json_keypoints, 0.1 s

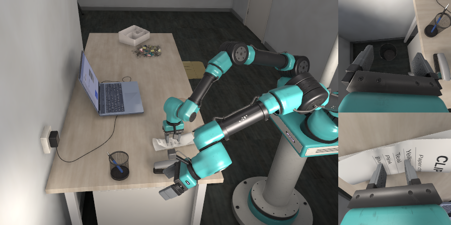R 746 36 13, 0 0 -100, 99 10 0, 46. L 860 491 211, 76 -14 -64, -27 -95 -12, 94. Camera 1001 1141 965, -17 -80 -57, -98 17 4
{"right": {"points": [746.2, 35.8, 133.1, 713.7, 32.5, 13.1, 779.1, 39.1, 13.2]}, "left": {"points": [768.6, 507.9, 286.8, 844.2, 437.0, 203.7, 875.4, 545.8, 217.4]}}

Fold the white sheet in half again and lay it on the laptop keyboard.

{"right": {"points": [746.0, 32.9, 139.1, 710.0, 29.3, 19.1, 782.4, 36.7, 19.2]}, "left": {"points": [768.5, 508.4, 286.7, 844.1, 437.4, 203.6, 875.3, 546.2, 217.3]}}
